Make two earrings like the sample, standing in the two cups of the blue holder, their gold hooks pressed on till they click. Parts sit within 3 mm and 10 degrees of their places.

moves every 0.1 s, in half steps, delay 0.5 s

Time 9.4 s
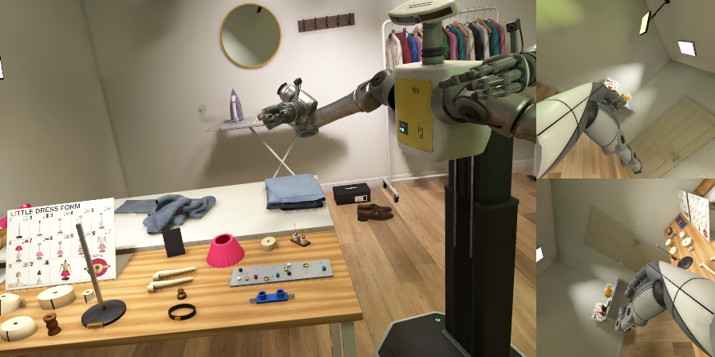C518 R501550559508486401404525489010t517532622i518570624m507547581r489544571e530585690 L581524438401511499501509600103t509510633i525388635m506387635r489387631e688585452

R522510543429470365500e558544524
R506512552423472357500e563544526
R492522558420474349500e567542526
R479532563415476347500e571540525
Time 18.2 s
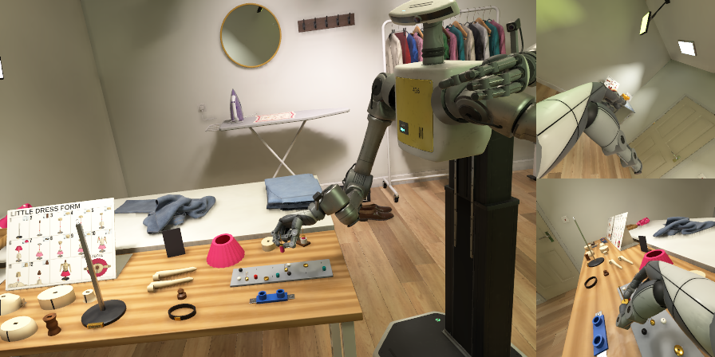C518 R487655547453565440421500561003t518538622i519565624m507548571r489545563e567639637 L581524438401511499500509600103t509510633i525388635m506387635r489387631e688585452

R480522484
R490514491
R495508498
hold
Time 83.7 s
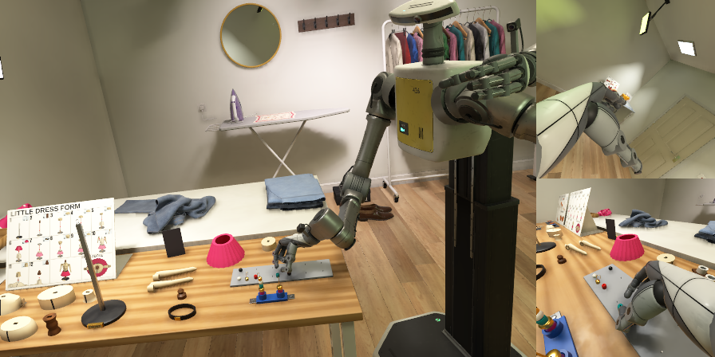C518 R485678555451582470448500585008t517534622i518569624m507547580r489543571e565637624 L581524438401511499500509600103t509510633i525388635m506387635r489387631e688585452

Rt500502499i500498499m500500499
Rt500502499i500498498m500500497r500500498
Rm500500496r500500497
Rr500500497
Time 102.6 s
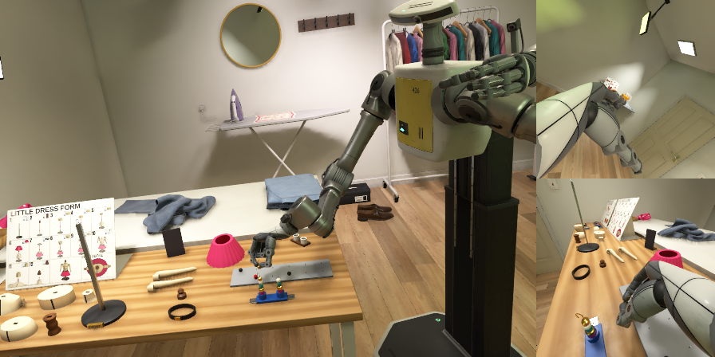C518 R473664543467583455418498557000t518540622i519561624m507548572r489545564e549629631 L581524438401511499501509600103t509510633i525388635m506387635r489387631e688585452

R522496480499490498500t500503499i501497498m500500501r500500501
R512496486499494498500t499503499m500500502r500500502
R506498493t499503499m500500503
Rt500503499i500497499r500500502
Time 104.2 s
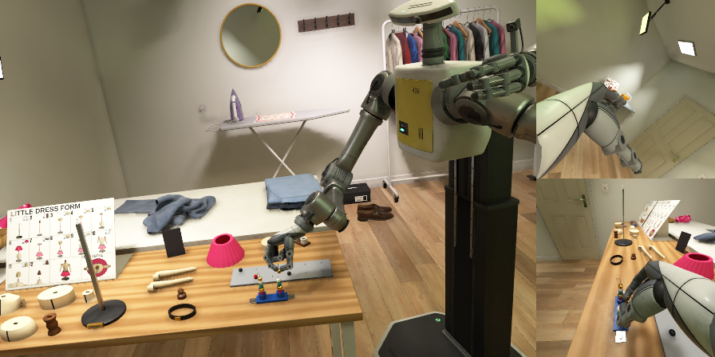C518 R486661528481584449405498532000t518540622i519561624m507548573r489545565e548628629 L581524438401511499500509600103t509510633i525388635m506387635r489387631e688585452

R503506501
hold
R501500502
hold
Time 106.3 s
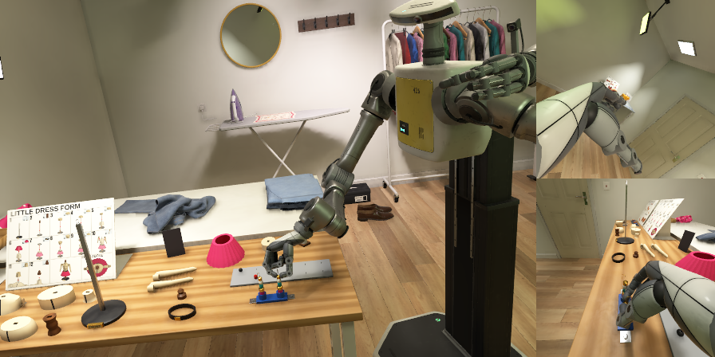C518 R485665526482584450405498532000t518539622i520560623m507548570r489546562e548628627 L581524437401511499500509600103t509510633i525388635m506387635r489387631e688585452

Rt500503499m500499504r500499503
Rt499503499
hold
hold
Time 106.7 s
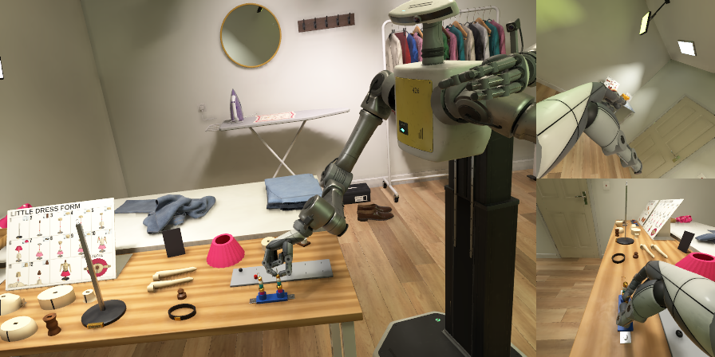C518 R486664526482585450405498532000t518540622i520561624m507549568r489546561e548628627 L581524438401511499500509600103t509510633i525388635m506387635r489387631e688585452

R502500504t500502499i500499499
R502504504t500500499i500500499
Rt500499500i500501500
hold
Rt500498500i500502500
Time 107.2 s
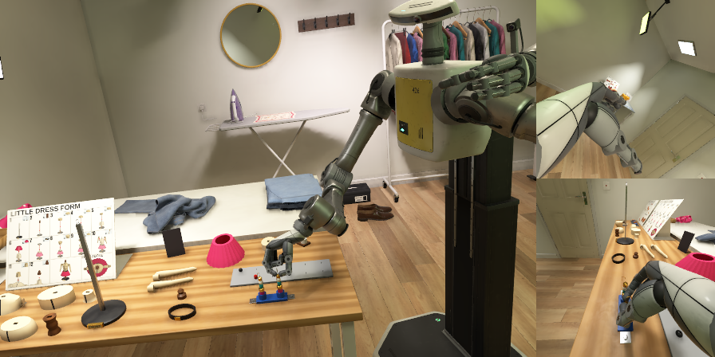C518 R485664526482585450405498532000t518540622i519561624m507548572r489545564e548628627 L581524438401511499500509600103t509510633i525388635m506387635r489387631e688585452

Ri500502500
Rt499497500i499504500m500500503r500499503
Rm500499505r500499505
Rm499499506r500499505
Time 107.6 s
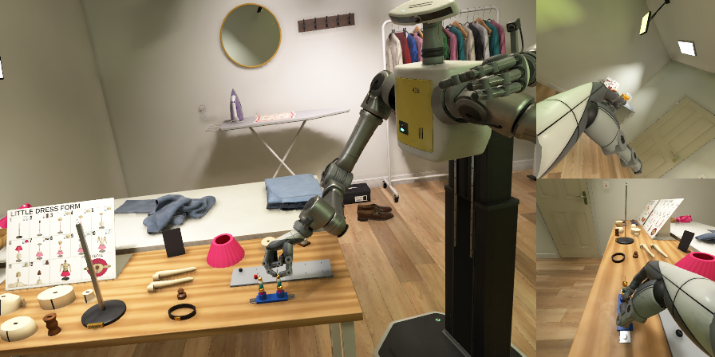C518 R485664526482585450405498532000t518539622i519561624m507548572r489545564e548628627 L581524438401511499500509600103t509510633i525388635m506387635r489387631e688585452

R502492506m499500502r500499504
R505482513m500500502
R507470523m500501502
R505460533t500498500i500502500r500500501
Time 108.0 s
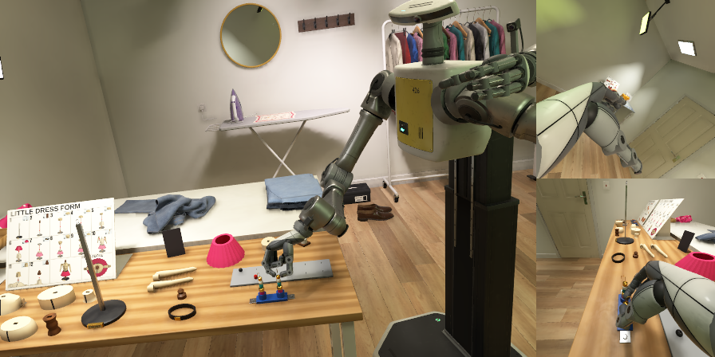C518 R485664526482585450405498532004t517536622i519565624m507547575r489544567e548628627 L581524438401511499500509600103t509510633i525388635m506387635r489387631e688585452

R494450544t499494500i499505500e485492537
R480442556t499491500i499508500m500500501e475486545
R463438563t498490500i498510500e471480549
R448442567t498489500i498510500e469474550
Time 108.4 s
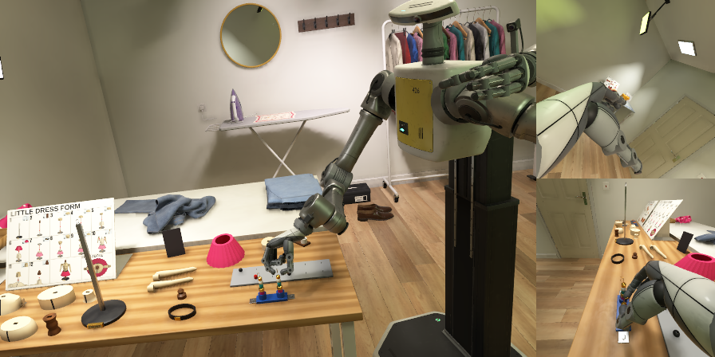C518 R486661529482585450405498532005t517536622i518566624m507547579r489543571e548628629 L581524437401511499501509600103t509510633i525388635m506387635r489387631e688585452

R437448567t498489502i499510502e466468549
R428456567t497488506i499510506e465466545
R423462565i500507505e467464540
R428470556t499496503e473468533
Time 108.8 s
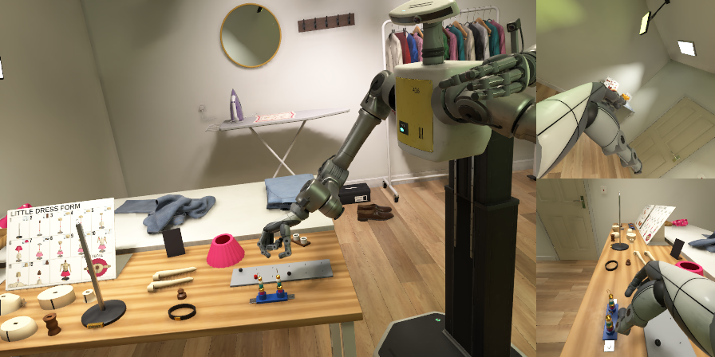C518 R482650539482584450405498532018t516527622i517575624m507547580r489543571e544626639 L581524438401511500501509600103t509510633i525388635m506387635r489387631e688585452

R479484528e492488518
R540500498e513514501
R583506476e530530488
R596506466501500502500e533534480
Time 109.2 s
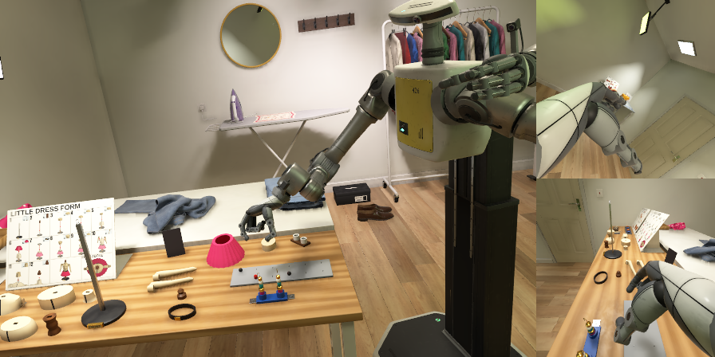C518 R468641552482585450405499532039t513513628i516588629m507547580r489543571e537619649 L581524438401511499501509600103t509510633i525388635m506387635r489387631e688585452

R594504465e531530476
R585504471e528526478
R570500480
R552496489
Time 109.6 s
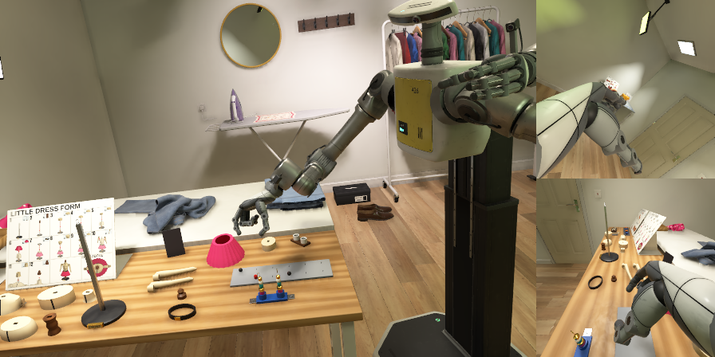C518 R471640554482585450405499532039t513513628i516588629m507547580r489543571e539620651 L581524438401511499500509600103t509510633i525388635m506387635r489387631e688585452

R535492496t500501500
R522492502
R512494504
hold
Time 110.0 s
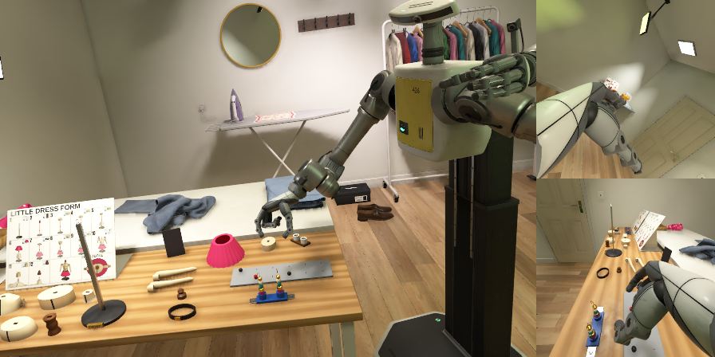C518 R488641548481584450405498532039t513512628i516588629m507547580r489543571e545626647 L581524437401511499501509600103t509510633i525388635m506387635r489387631e688585452

hold
hold
hold
hold
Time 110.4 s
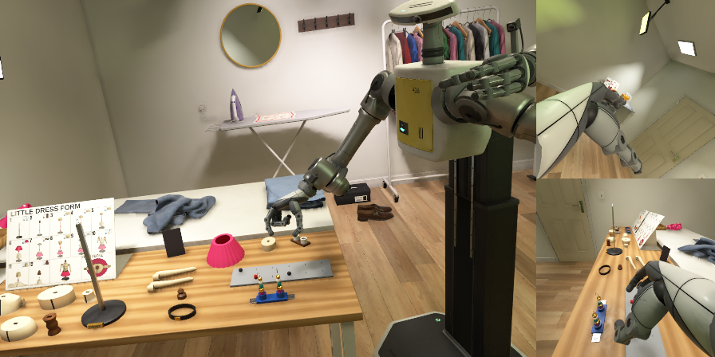C518 R493640547481585450405498532039t513513628i516588629m507547580r489543571e546627646 L581524438401511499501509600103t509510633i525388635m506387635r489387631e688585452

hold
hold
hold
hold
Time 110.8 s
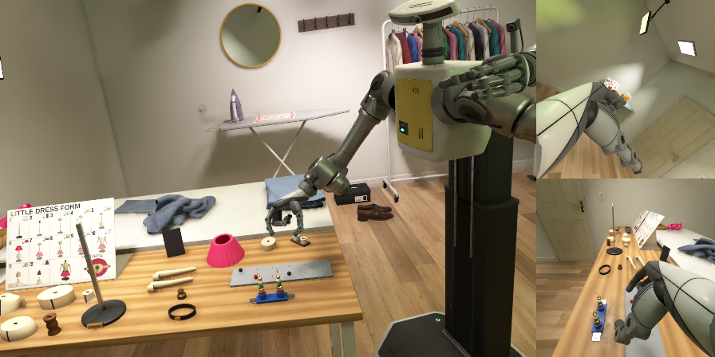C518 R493640547481585450405498532039t513513628i516588629m507547580r489543571e546627646 L581524438401511499501509600103t509510633i525388635m506387635r489387631e688585452

hold
hold
hold
hold
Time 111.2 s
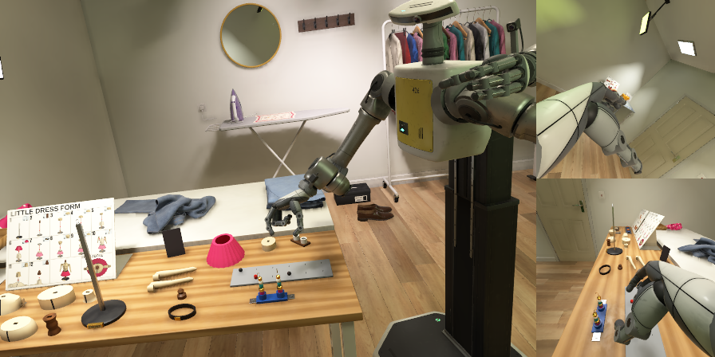C518 R493640547481585450405498532039t513513628i516588629m507547580r489543571e546627646 L581524438401511499500509600103t509510633i525388635m506387635r489387631e688585452

done
